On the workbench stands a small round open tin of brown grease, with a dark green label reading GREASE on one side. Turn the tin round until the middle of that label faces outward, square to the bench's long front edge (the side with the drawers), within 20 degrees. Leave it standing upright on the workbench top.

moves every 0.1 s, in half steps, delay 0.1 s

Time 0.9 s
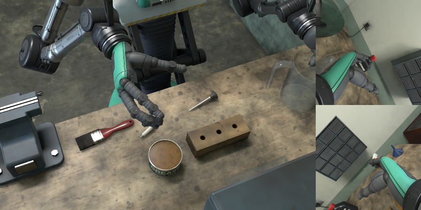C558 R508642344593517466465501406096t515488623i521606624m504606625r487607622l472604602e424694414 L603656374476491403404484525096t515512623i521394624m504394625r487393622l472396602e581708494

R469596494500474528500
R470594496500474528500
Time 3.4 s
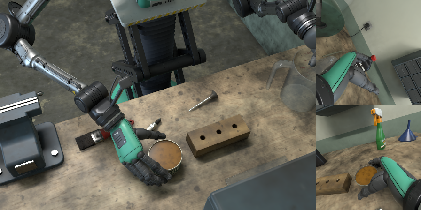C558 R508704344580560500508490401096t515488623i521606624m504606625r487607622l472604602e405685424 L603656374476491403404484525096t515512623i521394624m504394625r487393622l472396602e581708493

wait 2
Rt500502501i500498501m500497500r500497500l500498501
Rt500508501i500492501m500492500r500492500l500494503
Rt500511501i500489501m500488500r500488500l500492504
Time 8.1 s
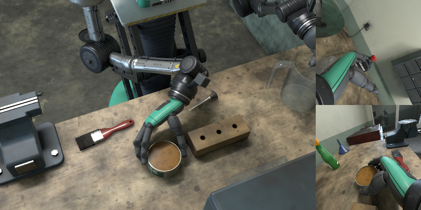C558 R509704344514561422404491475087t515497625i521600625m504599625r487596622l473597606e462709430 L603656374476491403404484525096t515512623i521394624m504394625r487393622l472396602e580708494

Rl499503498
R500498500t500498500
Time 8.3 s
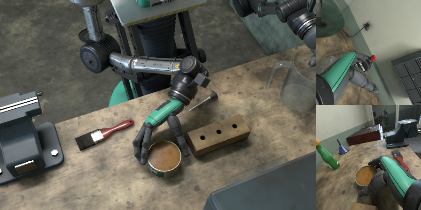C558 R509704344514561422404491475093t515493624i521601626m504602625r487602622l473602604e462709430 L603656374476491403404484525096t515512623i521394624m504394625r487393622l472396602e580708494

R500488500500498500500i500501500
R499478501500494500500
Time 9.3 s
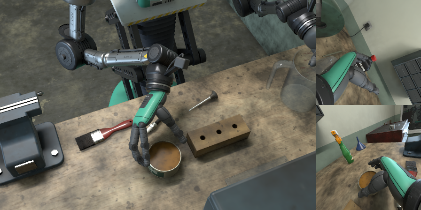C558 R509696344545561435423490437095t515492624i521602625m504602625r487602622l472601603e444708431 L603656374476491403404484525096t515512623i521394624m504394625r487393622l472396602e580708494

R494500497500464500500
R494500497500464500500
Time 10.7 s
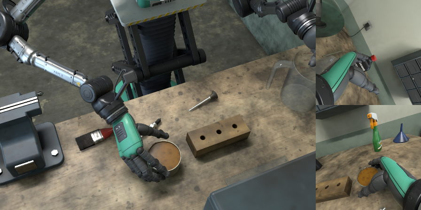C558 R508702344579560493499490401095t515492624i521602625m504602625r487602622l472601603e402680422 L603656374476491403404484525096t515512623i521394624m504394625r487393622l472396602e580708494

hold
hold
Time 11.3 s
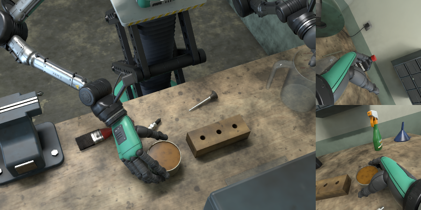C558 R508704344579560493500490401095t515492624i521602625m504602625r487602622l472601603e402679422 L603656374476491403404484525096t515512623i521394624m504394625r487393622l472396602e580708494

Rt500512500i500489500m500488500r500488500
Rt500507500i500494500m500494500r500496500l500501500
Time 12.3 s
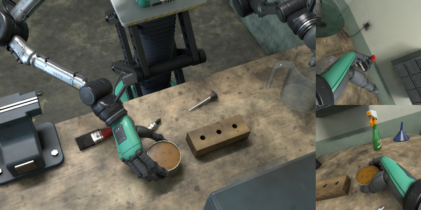C558 R508704344579561492497490401073t515506625i520595626m504594625r487593622l473592608e402680423 L603656374476491403404484525096t515512623i521394624m504394625r487393622l472396602e580708494

R501484504499534499500
R501490504499538499500
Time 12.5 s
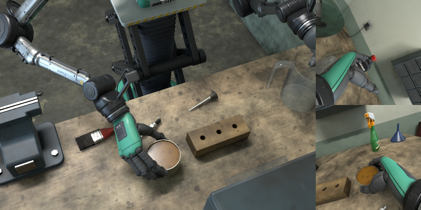C558 R508702344578561486490490401073t514506625i520595626m504594625r487592622l473590609e405685425 L603656374476491403404484525096t515512623i521394624m504394625r487393622l472396602e580708494

R501492504500540500500e564564535
R503496506500540500500e568556528
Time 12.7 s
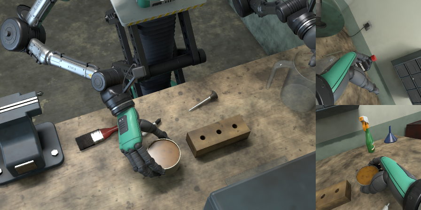C558 R508701344576560475476490403073t514507625i521595626m504594625r487592622l473590609e411693430 L603656374476491403404484525096t515512623i521394624m504394625r487393622l472396602e580708494

R504496504500540500500
R504498504499540499500
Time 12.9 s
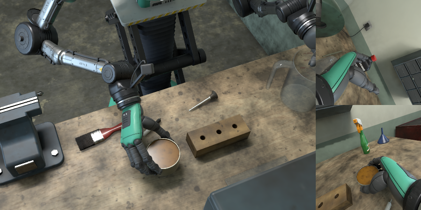C558 R508701344571561464462490408073t514507625i521596626m504594625r487592622l473590609e418699433 L603656374476491403404484525096t515512623i521394624m504394625r487393622l472396602e580708494

R504498504499540499500
R504498504500538500500
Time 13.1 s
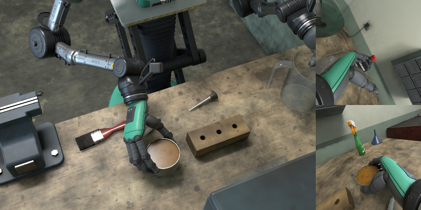C558 R508701344565560454449490415073t514507625i521596626m504594625r487592622l473590609e426704436 L603656374476491403404484525096t515512623i521394624m504394625r487393622l472396602e580708493

R506496503501538499500e571522503
R506498503501540499500
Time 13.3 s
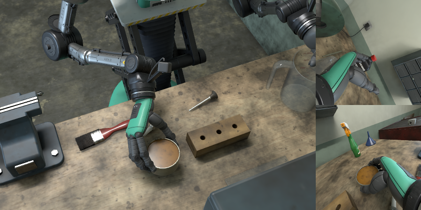C558 R509701344557560445437490423073t514507625i521596626m504594625r487592622l473590609e435708438 L603656374476491403404484525096t515512623i521394624m504394625r487393622l472396602e580708493

R506498503500540500500
R507500504500538500500e552504476
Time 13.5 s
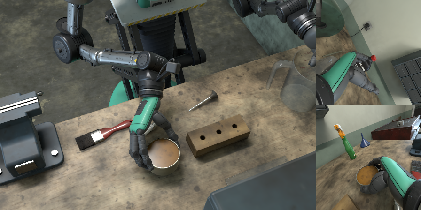C558 R509701344549560437426490433073t514507625i521596626m504594625r487592622l473590609e442710438 L603656374476491403404484525096t515512623i521394624m504394625r487393622l472396602e580708494

R507500504500538500500e534494452
R504502501500538500500e537492452
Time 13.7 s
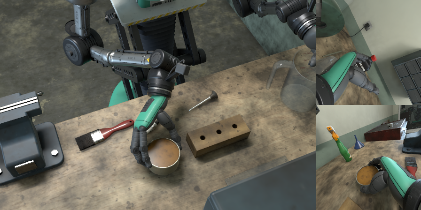C558 R509701344539560430417490445073t514507625i521596626m504594625r487592622l473590609e449710436 L603656374476491403404484525096t515512623i521394624m504394625r487393622l472396602e580708494

R506506500500536500500t504529497
R504508501500532500500
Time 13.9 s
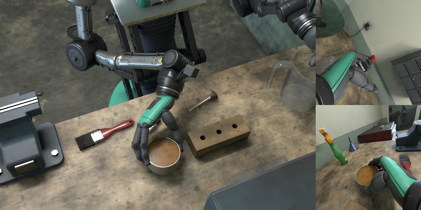C558 R509701344528560425410490458073t514507625i521596626m504594625r487592622l473590609e452709431 L603656374476491403404484525096t515512623i521394624m504394625r487393622l472396602e580708494

R506508503501526499500
R501508501
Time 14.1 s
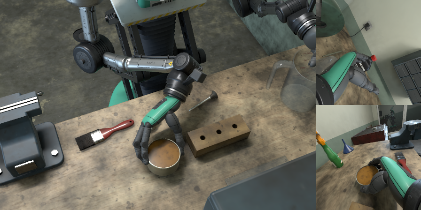C558 R509702344519560422405490469073t515507625i521595626m504594625r487592622l473590609e458709430 L603656374476491403404484525096t515512623i521394624m504394625r487393622l472396602e580708494

R500506500501504501500
R499504499
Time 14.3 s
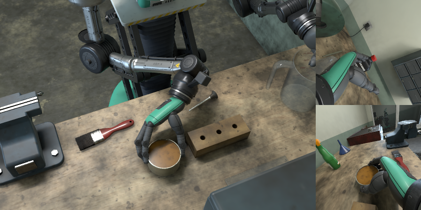C558 R509703344514560421404490475073t515506625i521595626m504594625r487592622l473590609e461709430 L603656374476491403404484525096t515512623i521394624m504394625r487393622l472396602e580708494

hold
hold
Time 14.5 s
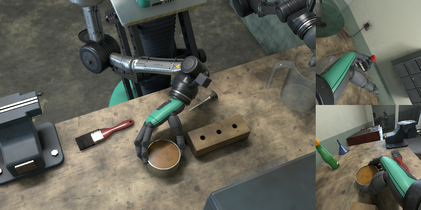C558 R509704344513561422404490476073t515506625i521595626m504594625r487592622l473590609e462709430 L603656374476491403404484525096t515512623i521394624m504394625r487393622l472396602e580708494

hold
R499500501t501515500i500490501m500496500l500502500
Rt499500500i500499500m500499500l500500501
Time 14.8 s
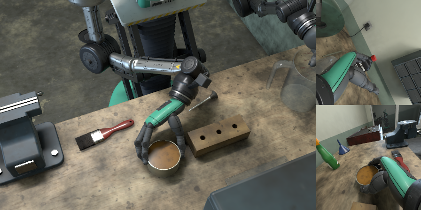C558 R509704344513561422404490475073t515506625i521595626m504594625r487592622l473590609e462709430 L603656374476491403404484525096t515512623i521394624m504394625r487393622l472396602e580708494

Rt500499500i500501500m500501500r500501500l500501500
Rt500499500i500502500m500502500r500502500
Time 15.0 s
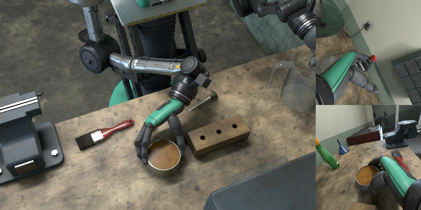C558 R509704344513561422404490475075t515505625i521596626m504594625r487592622l473591609e461709430 L603656374476491403404484525096t515512623i521394624m504394625r487393622l472396602e580708494

Rt501499500i500502500m500503500r500503500l500502499
Rt501499500i500503500m500503500r500504500l500503499
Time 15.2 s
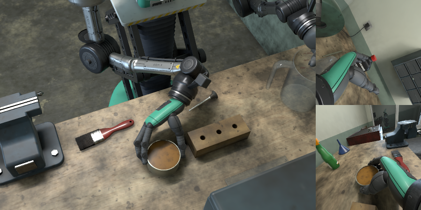C558 R509704344513561422404490475078t515503625i521598626m504596625r487594622l473591608e461709430 L603656374476491403404484525096t515512623i521394624m504394625r487393622l472396602e580708494

Rt500491500i500506500m500506500r500508500l500509496
Rt500490500i500504500r500507500l500509496
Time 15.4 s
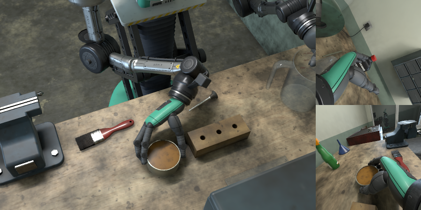C558 R509704344513561422404490475082t515502625i521600625m504598625r487596622l473594607e461709430 L603656374476491403404484525096t515512623i521394624m504394625r487393622l472396602e580708494

Rt500492499i500501500
hold
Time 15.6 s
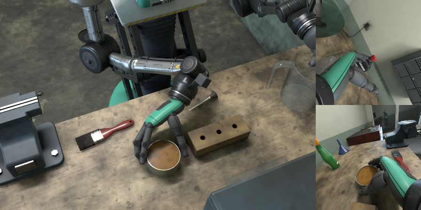C558 R509704344513561422404490475093t515495625i521603625m504602625r487602622l473600605e461709430 L603656374476491403404484525096t515512623i521394624m504394625r487393622l472396602e580708494

R500492503
R500478506t500499500
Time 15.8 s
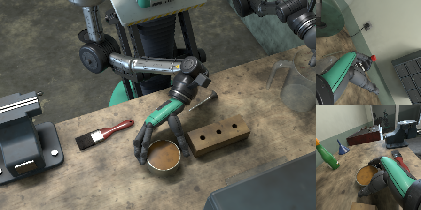C558 R509704344513561422404490475095t515492624i521602625m504602625r487602622l473602604e461709430 L603656374476491403404484525096t515512623i521394624m504394625r487393622l472396602e580708494

R499458507499496499500e499496487
R497440511499492499500e494496483
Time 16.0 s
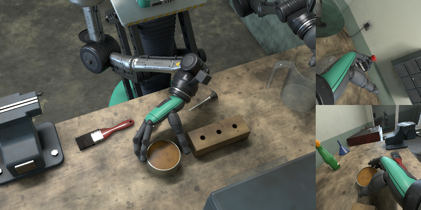C558 R509701345514561422404490475095t515492624i521602625m504602625r487602622l473602604e462709430 L603656374476491403404484525096t515512623i521394624m504394625r487393622l472396602e580708494

R494434514500484500500
R493436513500476500500
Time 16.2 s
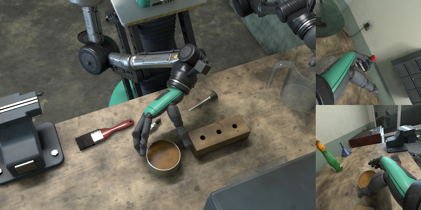C558 R509694346517560422405490471096t515491624i521602625m504602625r487602622l473602604e461709428 L603656374476491403404484525096t515512623i521394624m504394625r487393622l472396602e580708494

R492444511500470500500
R492450511500468500500
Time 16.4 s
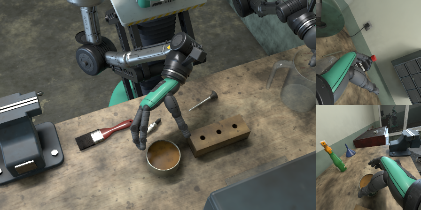C558 R509687347525560424408490462096t515491624i521602625m504602625r487602622l473602604e459708427 L603656374476491403404484525096t515512623i521394624m504394625r487393622l472396602e580708494

R492454511499470501500
R494454511499472501500e470496490
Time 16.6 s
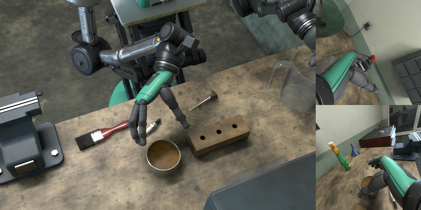C558 R508682349534560428413490451096t515491624i521602625m504602625r487602622l473602604e456708427 L603656374476491403404484525096t515512623i521394624m504394625r487393622l472396602e580708494

R496454513500474500500e479494487
R496456513500480500500e490494487
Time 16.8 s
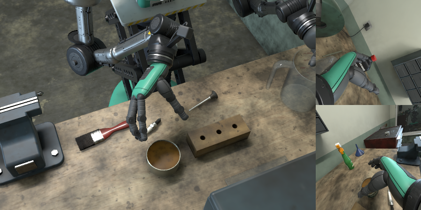C558 R508677350541560432419490442096t515491624i521602625m504602625r487602622l473602604e453708426 L603656374476491403404484525096t515512623i521394624m504394625r487393622l472396602e580708494

R496468510500488500500
hold
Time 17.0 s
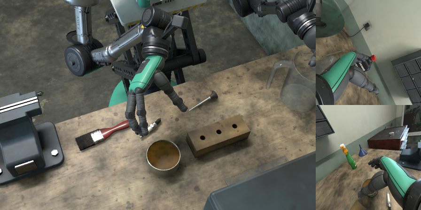C558 R508672352546560435423490437096t515491624i521602625m504602625r487602622l473602604e452707425 L603656374476491403404484525096t515512623i521394624m504394625r487393622l472396602e580708494

hold
hold
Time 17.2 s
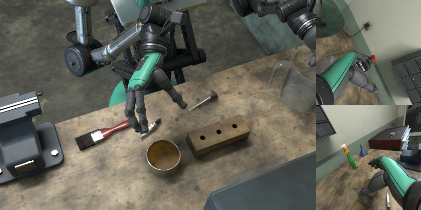C558 R508672352546561435424490436096t515491624i521602625m504602625r487602622l473602604e452707424 L603656374476491403404484525096t515512623i521394624m504394625r487393622l472396602e580708494

hold
hold
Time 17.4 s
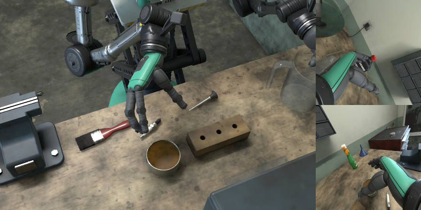C558 R508672352546561435424490436096t515491624i521602625m504602625r487602622l473602604e452707424 L603656374476491403404484525096t515512623i521394624m504394625r487393622l472396602e580708494

hold
hold
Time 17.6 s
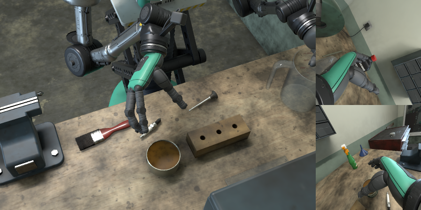C558 R508672352546561435424490436096t515491624i521602625m504602625r487602622l473602604e452707424 L603656374476491403404484525096t515512623i521394624m504394625r487393622l472396602e580708494

hold
hold
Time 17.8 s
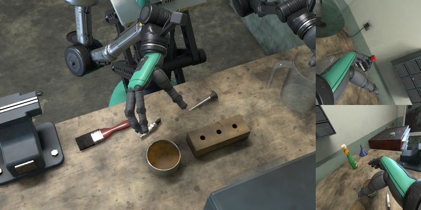C558 R508672352546561435424490436096t515491624i521602625m504602625r487602622l473602604e452707424 L603656374476491403404484525096t515512623i521394624m504394625r487393622l472396602e580708494

done
